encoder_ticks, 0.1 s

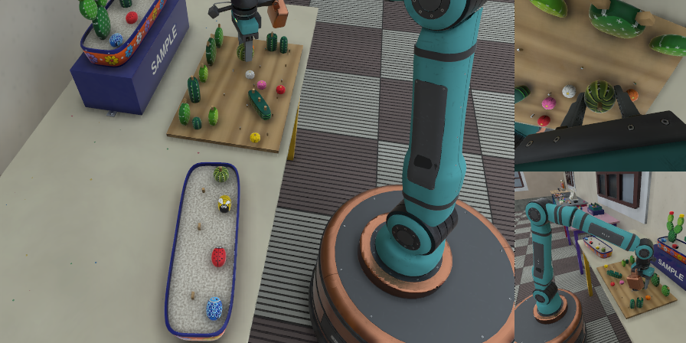R joints 36 9 104 0 66 116, 600 -393 817, 0 0 -100, 47 -88 0, 50. Camera 375 655 1583, 11 -61 -78, -98 -18 0
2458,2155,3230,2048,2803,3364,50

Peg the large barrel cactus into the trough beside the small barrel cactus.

2428,2122,3233,2048,2833,3394,41
